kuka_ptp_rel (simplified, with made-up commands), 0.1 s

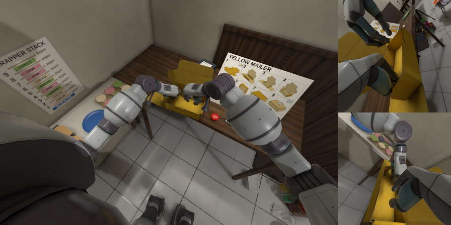R joints 47 27 -55 109 41 -67 -14, 601 61 915, 23 -7 -97, 34 94 1, 25, tips 22 36 153, 30 81 154, 6 80 154. L joints 20 27 -13 100 55 -58 -65, 664 195 827, 43 0 -90, -32 93 -15, 0, tips 17 -49 152, 31 -63 153, 6 -71 155. Torso joints 555. Base. Camera 112 23 1522, 51 18 -84, 34 -94 0

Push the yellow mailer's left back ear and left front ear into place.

R: PTP_REL {A1 0.27, A2 -0.01, A3 -0.56, A4 -2.43, A5 2.07, A6 1.79, A7 -3.97}
R: GRIP(24.3)
